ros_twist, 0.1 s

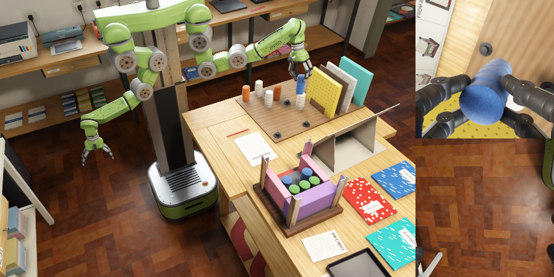R 128 -472 807, 2 -14 -99, 0 99 -14, 126, tips 18 -74 147, 18 74 147, -18 74 147, -18 -74 147. L 371 626 1127, 33 8 -94, -86 -39 -33, 28, tips 19 22 147, 18 -21 146, -18 -20 146, -18 21 146. Base. Camera 1455 -315 2070, -67 25 -70, 40 92 -6

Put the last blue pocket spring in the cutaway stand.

right_twist: {linear: {x: 0.003, y: -0.001, z: -0.001}, angular: {x: 0.00, y: 0.00, z: 0.00}}
right_gripper: {position: 0.126}
right_thumb: {thumb_x: 0.000, thumb_y: 0.000, thumb_z: 0.000}
right_index: {index_x: 0.000, index_y: 0.000, index_z: 0.000}
right_middle: {middle_x: 0.000, middle_y: 0.000, middle_z: 0.000}
right_ring: {ring_x: 0.000, ring_y: 0.000, ring_z: 0.000}
left_twist: {linear: {x: 0.193, y: -0.159, z: 0.008}, angular: {x: 0.00, y: -0.02, z: -0.18}}
left_gripper: {position: 0.013}
left_thumb: {thumb_x: 0.000, thumb_y: 0.000, thumb_z: 0.000}
left_index: {index_x: 0.000, index_y: 0.000, index_z: 0.000}
left_middle: {middle_x: 0.000, middle_y: 0.000, middle_z: 0.000}
left_ring: {ring_x: 0.000, ring_y: 0.000, ring_z: 0.000}
cmd_vel: {linear: {x: 0.000, y: 0.000}, angular: {z: 0.00}}
